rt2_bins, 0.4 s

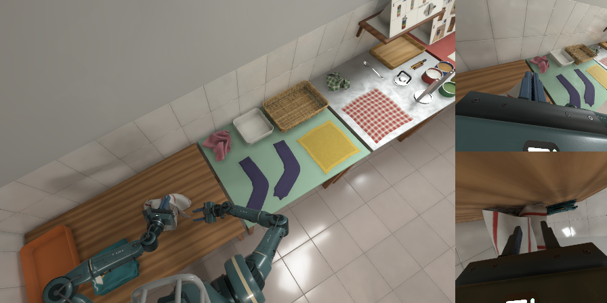R 450 -111 71, 35 87 -34, -93 37 0, 39. L 499 -70 386, 75 -52 -41, -57 -82 1, 3. Base. Camera 88 -270 1402, 42 -13 -90, -49 -87 -10

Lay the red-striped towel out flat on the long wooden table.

0 134 146 123 128 128 128 165 128 128 128 128 128 128 244 128 128 128
